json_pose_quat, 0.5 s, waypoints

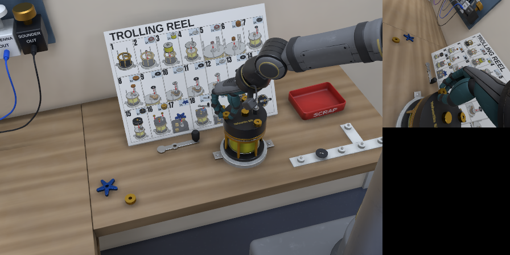R 487 137 965, 0 -2 -100, 76 66 -1, 10, tips 11 28 104, 20 50 105, 6 52 105. Base. Camera -220 350 1658, 70 -13 -70, -23 -97 -6
{"arm": {"position": [0.487, 0.137, 0.965], "rotation": [0.002, 0.415, 0.910, -0.009], "gripper": 0.010, "thumb": [0.011, 0.028, 0.104], "index": [0.020, 0.050, 0.105], "middle": [0.006, 0.052, 0.105]}, "base": [0.000, 0.000, 0.000]}

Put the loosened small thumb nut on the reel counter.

{"arm": {"position": [0.489, 0.136, 0.967], "rotation": [0.000, -0.145, 0.989, -0.001], "gripper": 0.000, "thumb": [0.013, 0.042, 0.100], "index": [0.019, 0.044, 0.103], "middle": [0.005, 0.045, 0.102]}}
